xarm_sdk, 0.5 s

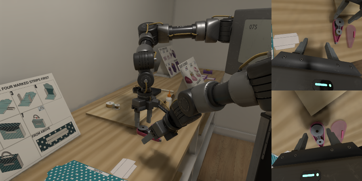R 484 -247 53, 1 0 -100, -92 -40 -1, 64. L 519 -72 77, 26 -60 -75, -92 -40 0, 60. Base. Camera 825 586 491, -32 -90 -30, -94 33 4
right.set_servo_cartesian([484.5, -246.9, 53.0, -179.4, 0.0, -66.5])
right.set_gripper_position(494)
left.set_servo_cartesian([518.6, -71.6, 76.9, 179.8, -41.2, -66.1])
left.set_gripper_position(461)
base.move(0.0, 0.0, 0.0)

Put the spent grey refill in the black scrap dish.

right.set_servo_cartesian([481.8, -247.0, 34.2, -179.4, 0.0, -65.5])
left.set_servo_cartesian([518.6, -71.6, 77.0, 179.8, -41.2, -66.1])
base.move(0.1, 0.0, 0.0)
